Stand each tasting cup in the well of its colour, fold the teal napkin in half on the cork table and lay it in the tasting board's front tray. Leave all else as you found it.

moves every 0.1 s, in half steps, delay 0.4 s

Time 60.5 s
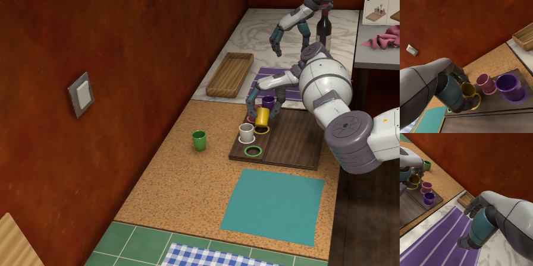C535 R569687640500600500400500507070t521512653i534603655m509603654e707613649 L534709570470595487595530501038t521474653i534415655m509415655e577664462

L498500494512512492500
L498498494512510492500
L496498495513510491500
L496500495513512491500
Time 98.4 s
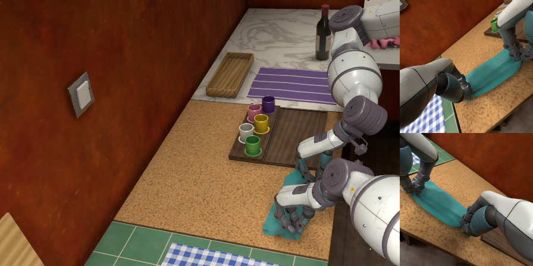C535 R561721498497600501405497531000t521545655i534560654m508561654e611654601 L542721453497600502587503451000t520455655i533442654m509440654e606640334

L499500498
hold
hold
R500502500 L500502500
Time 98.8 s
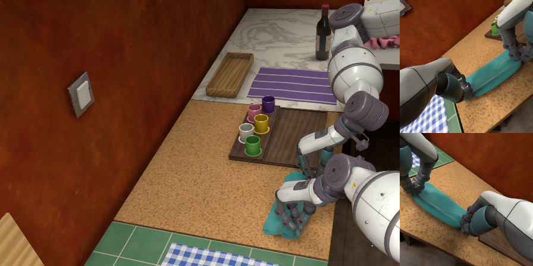C535 R561718498497600501405497531000t521545655i534560654m508561654e610652601 L542719453497600502587503451000t520455655i533441654m509440654e607639333

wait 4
R496488501 L496488501
R491474505 L490474504
R485460508 L482460507
R485456508 L482456510
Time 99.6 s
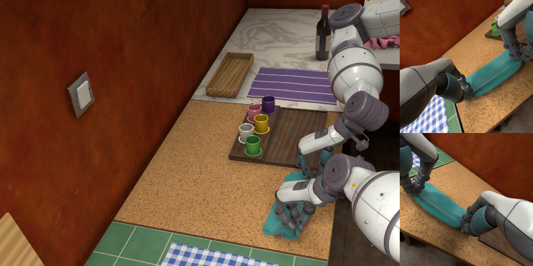C535 R561718498497600501405497531000t521545655i534560654m508561654e610652601 L542718453497600502587503451000t520455655i533441654m509440654e607639333

R484454509 L479452510
R482452507 L481452509e484478506
R482452507 L480452507e484476506
R484452509 L481452509
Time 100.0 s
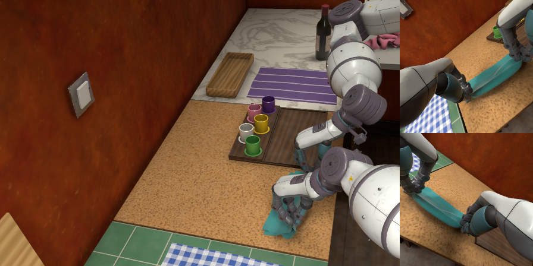C535 R559713498497600501405497531000t521545655i534560654m508561654e610650602 L540713454497600502587503451000t520455655i533441654m509440654e606638333

R482452513500498500500 L482452513
R485456519 L483454517
R485460529 L487460527
R489470539 L490468538500498500500
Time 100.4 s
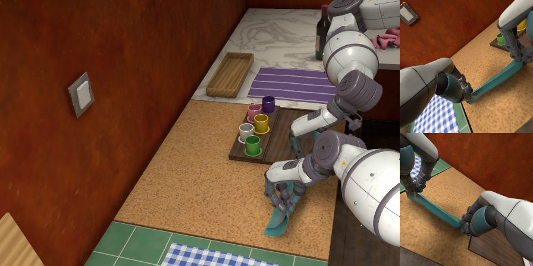C535 R556703500497600501405497531000t521545655i534560654m508561654e608644603 L536703456497600502587503451000t520455655i533441654m509440654e603634335

R494480548 L495480546
R498488552500498500500 L500488548
R501494552 L502494551500498500500e465504539
R502500551500498500500 L505498551
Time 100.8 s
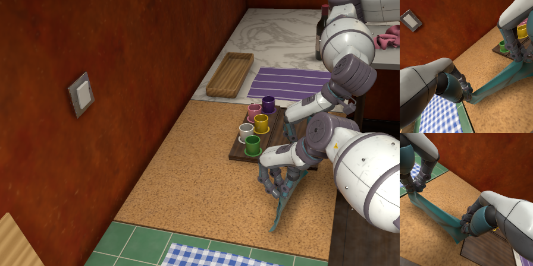C535 R553694504497600501405497530000t521545655i534560654m508561654e609638606 L533694460497600502587503451000t520455655i533441654m509440654e599631337

R503502553 L505500551
R503502556500498500500 L508504552
R502500554 L505502551500498500500
R503500553 L505500551
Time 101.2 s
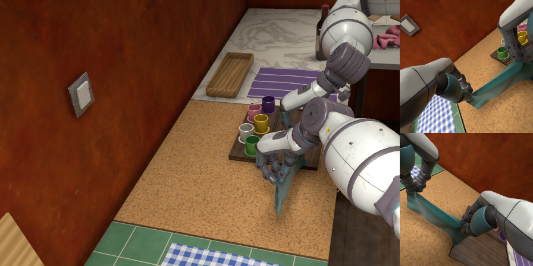C535 R552692515497600501404497529000t521545655i534560654m508561654e616635614 L532692470497600502588503453000t520455655i533441654m509440654e592633344

R503502553500498500500 L503500553500498500500e469506546
R502502554 L505500551e470504548
R502502554 L505500551500498500500e473506548
R503500553 L505502551e474510549
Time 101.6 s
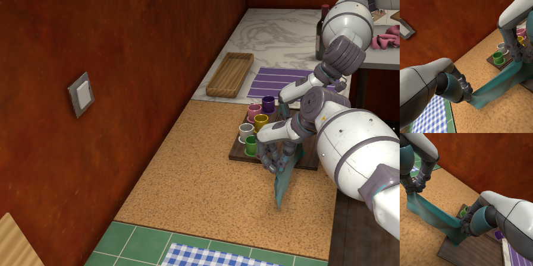C535 R552692525497600501404497528000t521545655i534560654m508561654e624633623 L534692481498600502589503454000t520455655i533441654m509440654e585635353

R503500553500498500500 L505502551e474510549
R502502554 L508502552498498501500e475510548
R502500554 L506500553e477510549
R502500554500498500500 L505498551e478508551
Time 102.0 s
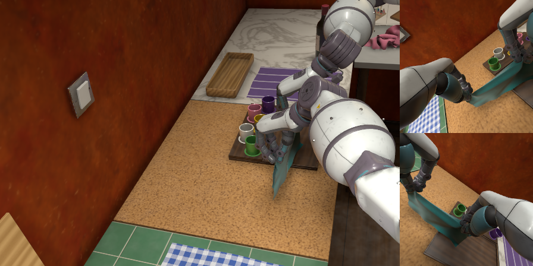C535 R553692536497600501404497527000t521545655i534560654m508561654e634631629 L534692492498600502589503455000t520455655i533441654m509440654e579637362

R503502553 L505504551500498500500e480510550
R501500552 L505500551e481508551
R502500554 L505500551e482506550
R503502553500498500500 L505500551e482506550
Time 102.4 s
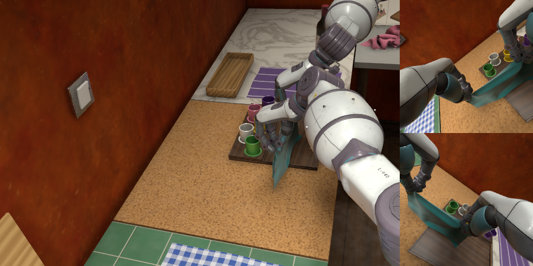C535 R553692547497600501403497526000t521545655i534560654m508561654e643629635 L535692502497600501590503456000t520455655i533441654m509440654e574639372

R503500553 L505500551501498502500e484506551
R502500554498498501500 L505500551e485506553
R502500554 L506500553500498500500e488506553
R503502553500498500500 L506500553e488506553
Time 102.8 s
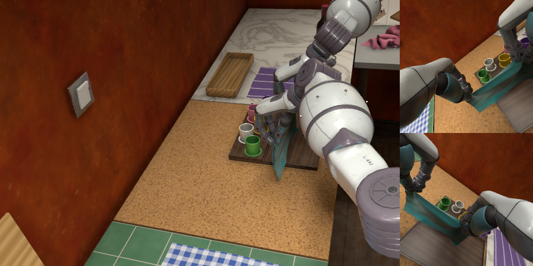C535 R554693558498600501403497525000t521545655i534560654m508561654e652626640 L536692513498600501590503456000t520455655i533441654m509440654e570640383

R503500553 L505500551e488504553
R503502553500498500500 L505502551e489504552
R501500552 L503500553501498502500e491504553
R502500551 L505500551e494504551
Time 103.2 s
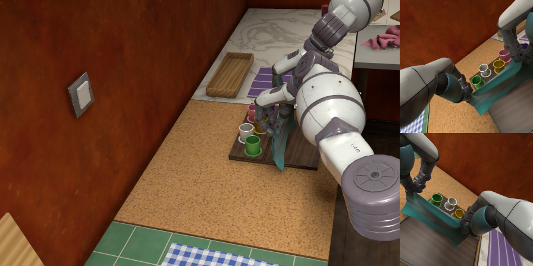C535 R554693569497600500403497524000t521545655i534560654m508561654e661624643 L537692524498600501591503458000t520455655i533441654m509440654e566642393

R503502546500498500500 L506502543
R502500538 L505498536
R501500520 L501500520500498500500
L501500507
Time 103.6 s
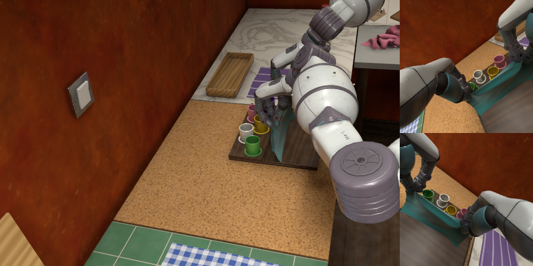C535 R554693580497600501403497523000t521545655i534560654m508561654e669622646 L538692534497600502591503459000t520455655i533441654m509440654e564642404

R500498500
hold
hold
hold
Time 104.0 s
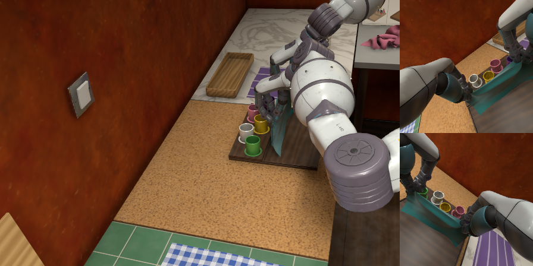C535 R555693586497600500402497522000t521545655i534560654m508561654e674621647 L539693541497600501591503460000t520455655i533441654m509440654e563643412

hold
hold
R497488500 L496488498
R492474499 L492474499
R489462499 L490460501
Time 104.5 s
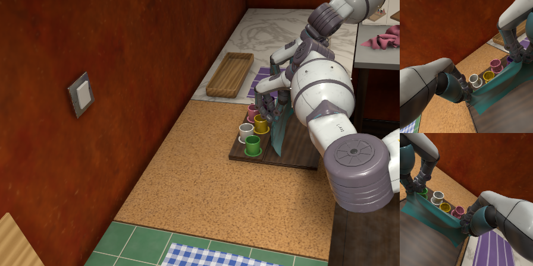C535 R555693586497600501402497522000t521545655i534560654m508561654e675621647 L539693540497600502591503460000t520455655i533441654m509440654e563643412

R489458499 L490458501e493472501
R490460501 L489460499
R490466501 L489466499
R494482500 L494482500
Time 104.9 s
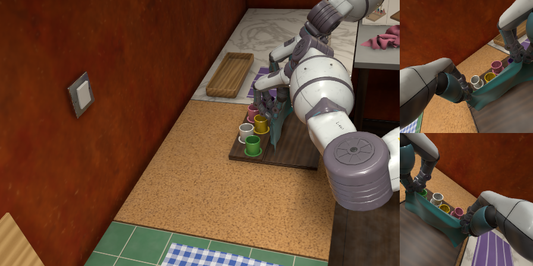C535 R554689586497600501402497522000t521545655i534560654m508561654e674620647 L537689540497600502591503460000t520455655i533441654m509440654e563642412

hold
hold
hold
R500498500
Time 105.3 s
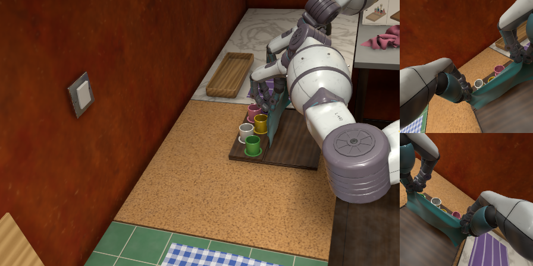C535 R552682586497600501402497522000t521545655i534560654m508561654e673618647 L536682540497600502591503460000t520455655i533441654m509440654e562637412

hold
hold
hold
hold
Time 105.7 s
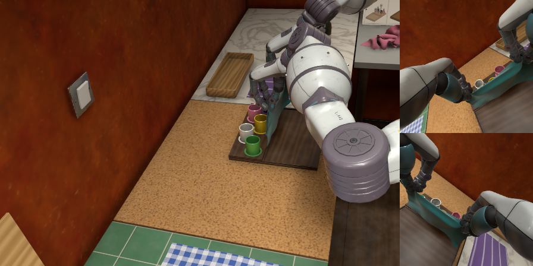C535 R552682586497600501402497522000t521545655i534560654m508561654e673618647 L535681540497600502591503460000t520455655i533441654m509440654e562637412

hold
hold
hold
R506512500 L504512499
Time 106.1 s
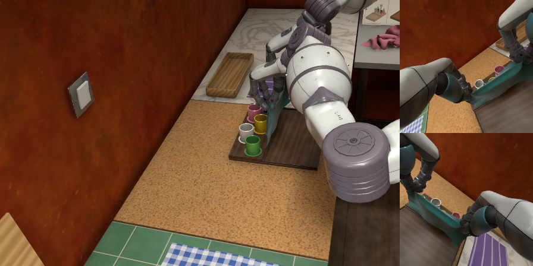C535 R552681586497600501402497522000t521545655i534560654m508561654e673618647 L535681540497600502591503460000t520455655i533441654m509440654e562637412

R510524499 L510524496
R520536496 L519536494
R526538493 L526538493
R533538490 L535536491e505518490
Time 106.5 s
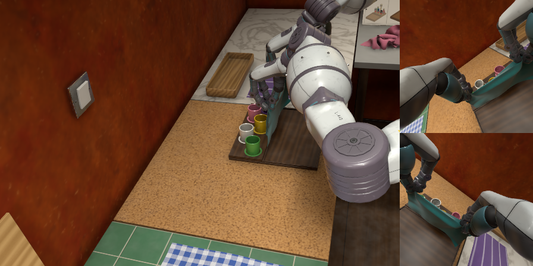C535 R552682586497600501402497522000t521545655i534560654m508561654e673618647 L535681540497600502591503460000t520455655i533441654m509440654e562637412

R536530490 L538532488e504514489
R539528487e522498504 L539528487e506514489
R539528487 L539528487
R538530488 L538530488
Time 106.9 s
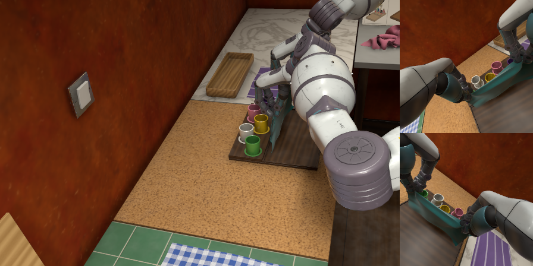C535 R556689585497600501402497522000t521545655i534560654m508561654e675620647 L540689539497600502591503460000t520455655i533441654m509440654e563641411

R536536490 L535536488
R532538491 L532538491
R527538492 L527538492
R525542492 L525544492e506520495
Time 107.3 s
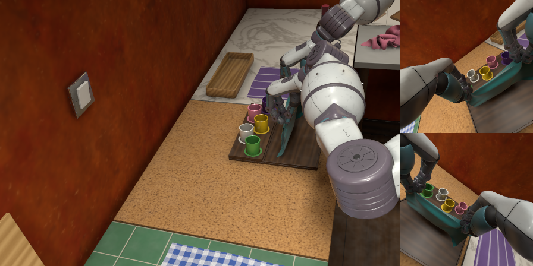C535 R564694582497600501402497522000t521545655i534560654m508561654e679620648 L548694537497600502591504460000t520455655i533441654m509440654e564644409

R523542490 L522544492
R522546492 L520544493
R520544493 L522544492
R522544494 L522544492
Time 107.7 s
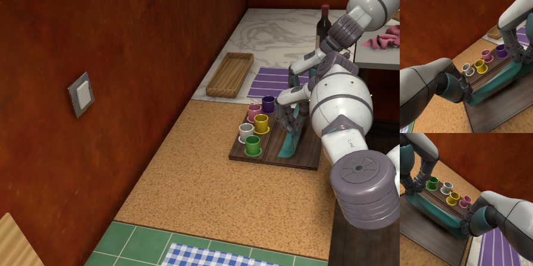C535 R570702581497600501402497522000t521545655i534560654m508561654e683622648 L554702535497600502591503460000t520455655i533441654m509440654e566650407

R522542494 L520542493e510520494
R520540493 L520540493e510516496
R520536493 L519536494
R519532494 L519532494
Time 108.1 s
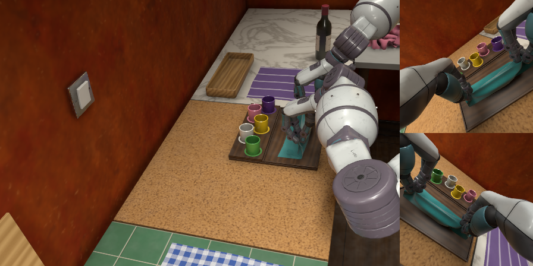C535 R575711579497600501402497522000t521545655i534560654m508561654e684625648 L559711533497600502591503460000t520455655i533441654m509440654e568655406

R514524495 L516526494
R507514496 L509514498
R504508499
hold
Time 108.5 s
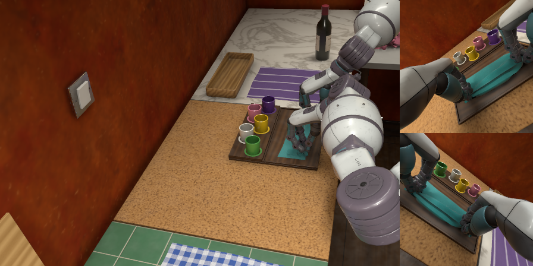C535 R579719578497600501402497522000t521545655i534560654m508561654e685627647 L563719532497600502591503460000t520455655i533441654m509440654e570659405

hold
L500500500
R500502503 L500498500
R494494505 L493490501
R487482506 L486478505
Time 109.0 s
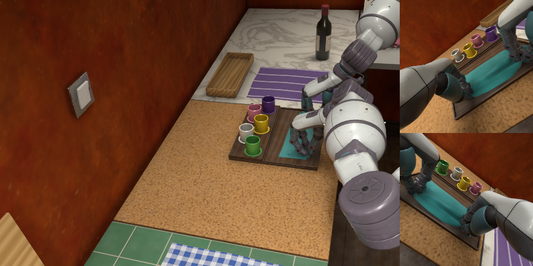C535 R580721577497600501402497521000t521545655i534560654m508561654e685628647 L564721532497600502591503460000t520455655i533441654m509440654e571661405

R478468508 L480466507e487476506
R474458510e491482502 L478460508e485472508
R474456510 L475456508e487472506
R473456508 L475456508e488474505
R475458508 L475458508
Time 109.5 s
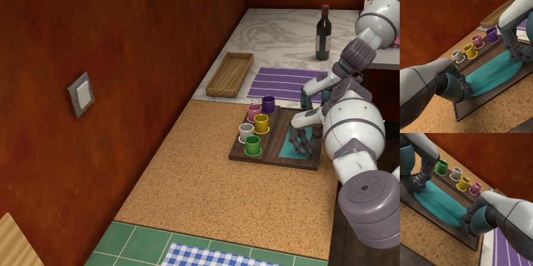C535 R579720577497600501402497522000t521545655i534560654m508561654e685627647 L563719532497600502591503460000t520455655i533441654m509440654e571660405

R474458510 L475460508
R474456510 L473458508
R474456510 L474456507
R473456508 L477458507e490472506
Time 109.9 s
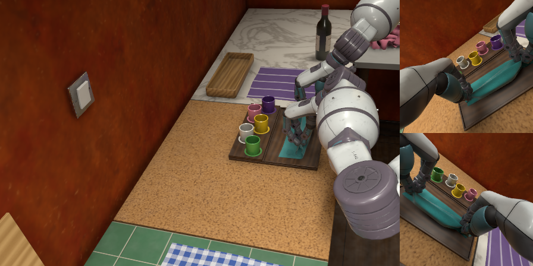C535 R574711579497600501402497522000t521545655i534560654m508561654e683624648 L558711534497600502591503459000t520455655i533441654m509440654e568655406

R470456511 L475456508e488468508
R470462511 L474458510
R465466512 L472462511
R462468512 L470462511
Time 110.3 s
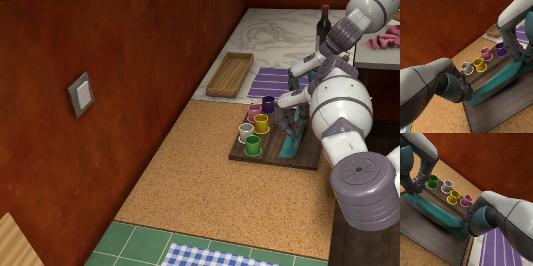C535 R569702581497600501402497522000t521545655i534560654m508561654e682622648 L553703535497600502591503460000t520455655i533441654m509440654e566650407

R459470514 L468464512
R459472514 L465468512
R459476514 L465468512e492474509
R464480513 L468474509
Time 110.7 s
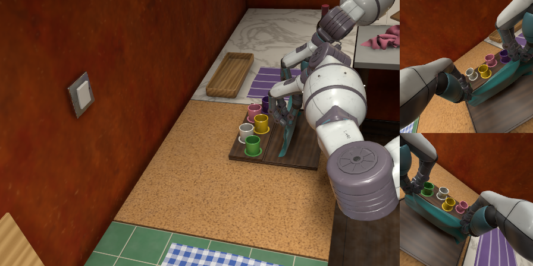C535 R562694583497600501402497522000t521545655i534560654m508561654e679621648 L548694537497600502591503460000t520455655i533441654m509440654e564645409

R470484511 L475478508
R482490507 L486488505
hold
hold
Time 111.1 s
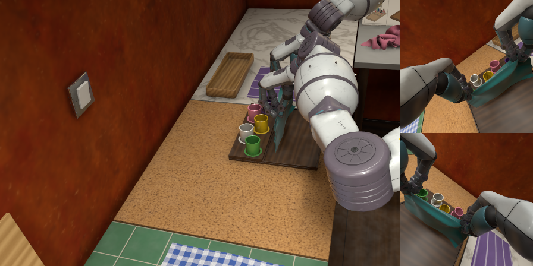C535 R554689586498600501402497522000t521545655i534560654m508561654e674620647 L541687539498600501591503460000t520455655i533441654m509440654e563641411

hold
hold
hold
hold
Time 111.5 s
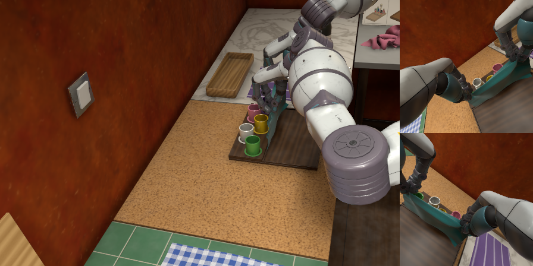C535 R550686587497600501402497522000t521545655i534560654m508561654e672620646 L537684540498600501591503460000t520455655i533441654m509440654e562638412

hold
L500500500
hold
hold
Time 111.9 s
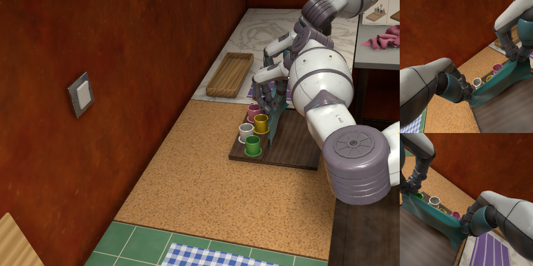C535 R550686587497600501402497522000t521545655i534560654m508561654e672620646 L537684540497600502591503460000t520455655i533441654m509440654e562639412

R500502500 L500502500
R500514500 L500514500
R502526499 L502526499
R504532499 L504532499
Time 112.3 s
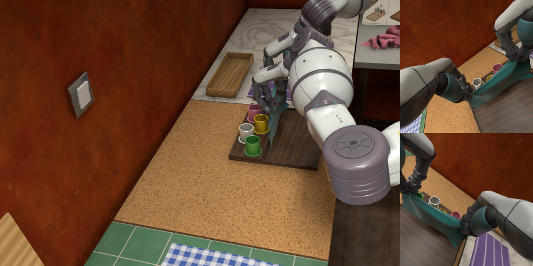C535 R550686587497600501402497522000t521545655i534560654m508561654e672620646 L537684540497600502591503460000t520455655i533441654m509440654e562639412

R509530498 L507530496
R520530493e510500502 L519530494
R535532488 L532532488
R547534483 L542536484e507518486
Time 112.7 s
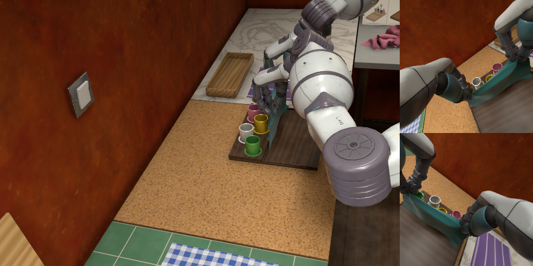C535 R550689587497600501402497522000t521545655i534560654m508561654e672621646 L538687540497600502591503460000t520455655i533441654m509440654e562640412

R557542480 L548544482e508522485
R558546481 L551550482e511528485
R558552481 L549554484e514534488
R555554481 L548558485e514536488
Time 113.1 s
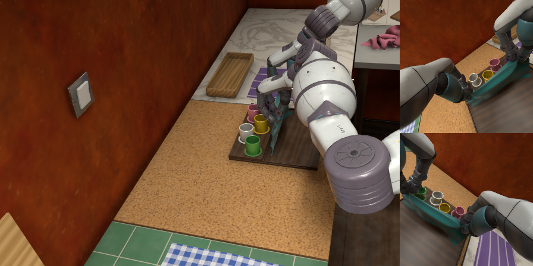C535 R554695586497600501402497522000t521545655i534560654m508561654e673621646 L541693539497600502591503459000t520455655i533441654m509440654e564644411

R552554481 L545560485e515536490
R547552483 L541556486e515534490
R543552486 L536554487e516532491
R539548487 L532550488e515528492
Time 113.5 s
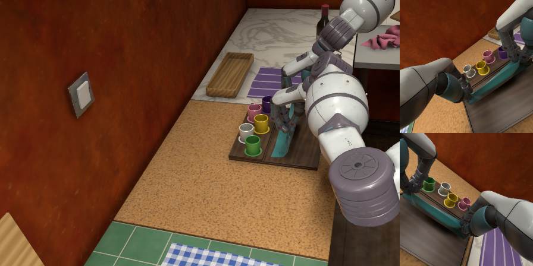C535 R565704582497600501402497522000t521545655i534560654m508561654e679623647 L551703536497600502591504460000t520455655i533441654m509440654e566650408

R532540488 L526542490
R522528492 L519530494
R513518497 L513520497
L504510499
